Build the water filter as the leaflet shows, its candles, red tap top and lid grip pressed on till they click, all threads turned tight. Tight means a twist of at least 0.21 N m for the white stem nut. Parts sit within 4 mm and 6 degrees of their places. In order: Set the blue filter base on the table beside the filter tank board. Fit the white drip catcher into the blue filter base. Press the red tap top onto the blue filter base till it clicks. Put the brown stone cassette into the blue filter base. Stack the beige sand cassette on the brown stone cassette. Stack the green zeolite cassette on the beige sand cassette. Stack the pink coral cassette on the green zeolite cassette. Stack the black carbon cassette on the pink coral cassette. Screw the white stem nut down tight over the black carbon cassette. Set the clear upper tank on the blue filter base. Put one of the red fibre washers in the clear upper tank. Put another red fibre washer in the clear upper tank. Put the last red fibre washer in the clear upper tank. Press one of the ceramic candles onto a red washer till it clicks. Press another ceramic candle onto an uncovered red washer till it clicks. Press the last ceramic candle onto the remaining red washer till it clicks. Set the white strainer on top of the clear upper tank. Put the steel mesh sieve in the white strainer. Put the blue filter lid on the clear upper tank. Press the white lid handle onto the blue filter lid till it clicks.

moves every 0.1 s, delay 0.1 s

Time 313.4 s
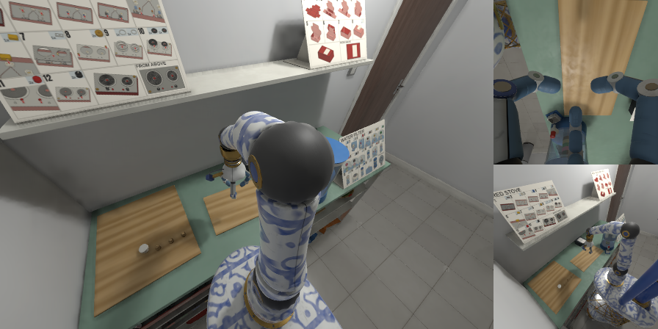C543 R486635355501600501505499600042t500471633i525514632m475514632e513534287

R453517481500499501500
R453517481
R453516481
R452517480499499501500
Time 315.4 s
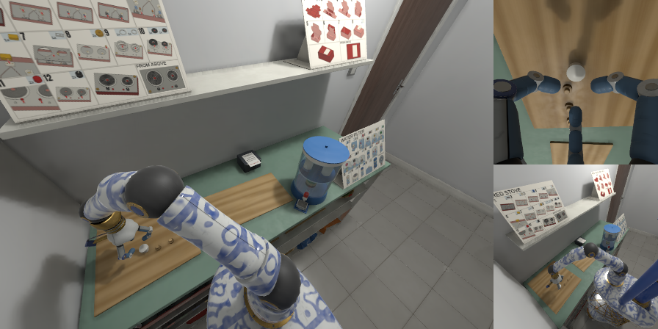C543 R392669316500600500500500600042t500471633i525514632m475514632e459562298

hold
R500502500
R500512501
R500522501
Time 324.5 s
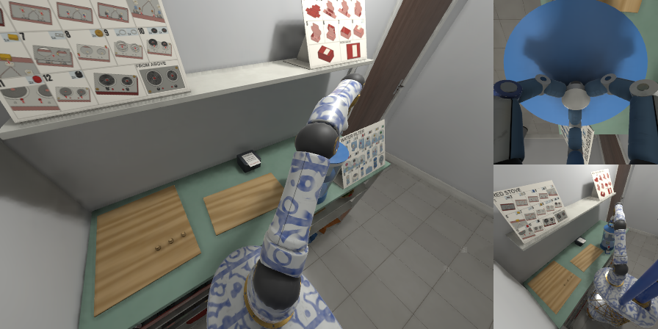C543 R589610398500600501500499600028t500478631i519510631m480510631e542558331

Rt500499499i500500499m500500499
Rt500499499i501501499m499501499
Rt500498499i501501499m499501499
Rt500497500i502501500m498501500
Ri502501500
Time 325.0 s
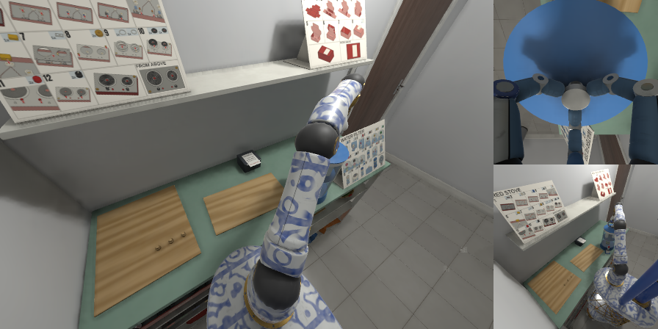C543 R589611398500600500500500600035t500474630i522512630m477512630e542558331

hold
Rt500499501i502501501m499501501
R500498500t500498502i502502502m499502502
R500487500t500498502m498502502
R500477499t500497502i503503502m497502502
R504474492t500497501m497502501
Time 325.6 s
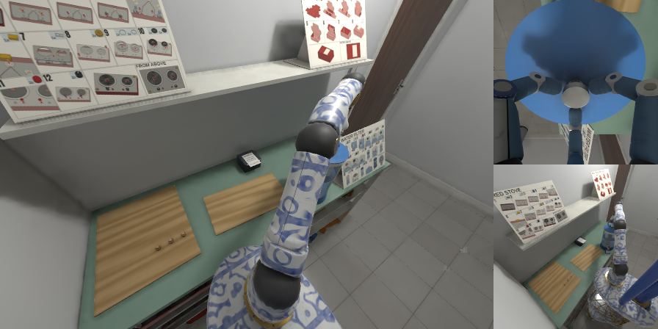C543 R589608397500600500500500600039t500472632i524513632m476513632e543559331

R509477484
R513485478t500496502i503502502m497502502
R514494475i504502502m497502502
R515498474t500495504i504502504m496503504
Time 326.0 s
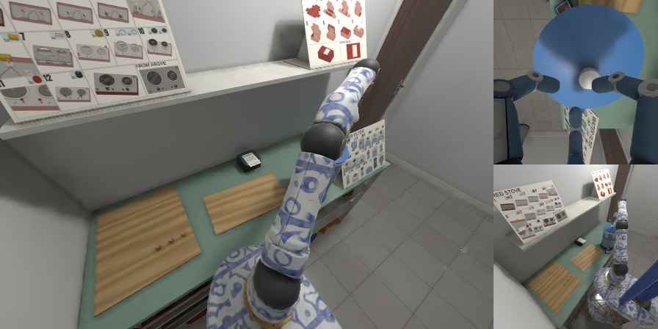C543 R592599391500600501500499600045t500469633i526515633m473515633e545557328

R515498473t500498502m497502503
R515498473t500496504i504502505m496503505
R515497474t500498502i501501502m499501502
R513498477t500496505i504502505m496502505
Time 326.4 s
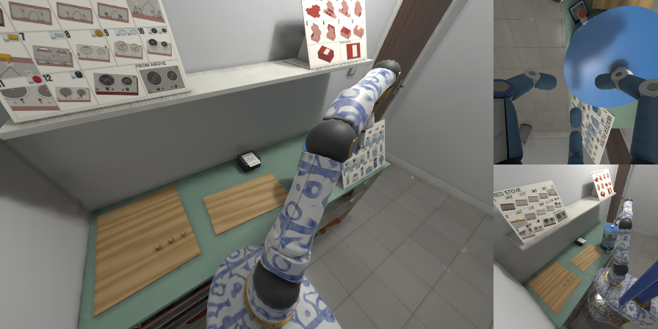C543 R599598380500600501500499600055t500465637i531518637m469518637e545551321

R510499481
R506499489m498501503
hold
hold
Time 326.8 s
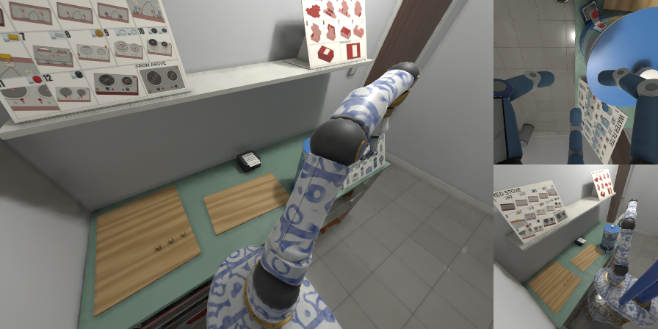C543 R604597372500600501500499600063t500461641i535520642m465520642e545548317

Rt500499500
hold
hold
hold
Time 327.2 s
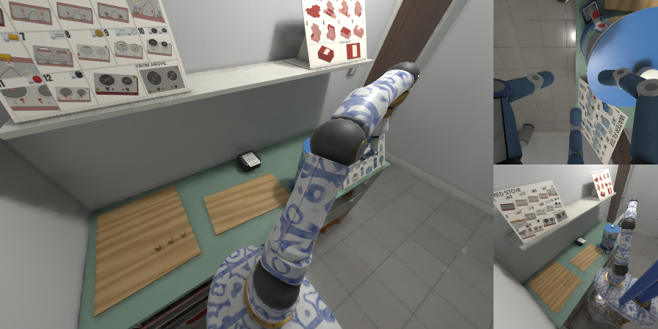C543 R604597371500600501500499600064t500460642i535520642m465520642e545548317

hold
hold
hold
hold
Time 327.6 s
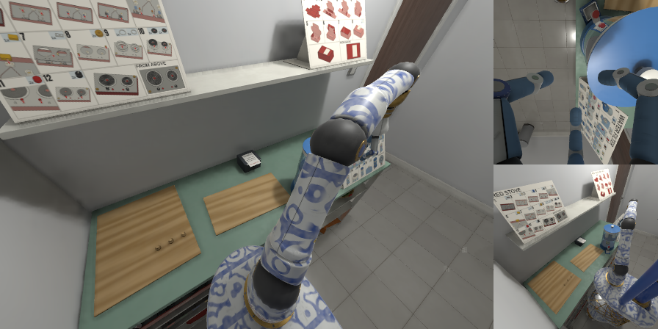C543 R604597372500600501500499600064t500460642i535520642m465520642e545548317

hold
hold
hold
hold
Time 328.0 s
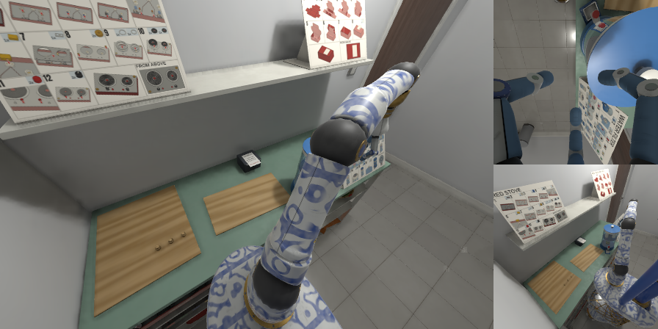C543 R604597372500600501500499600064t500460642i535520642m465520642e545548317

done
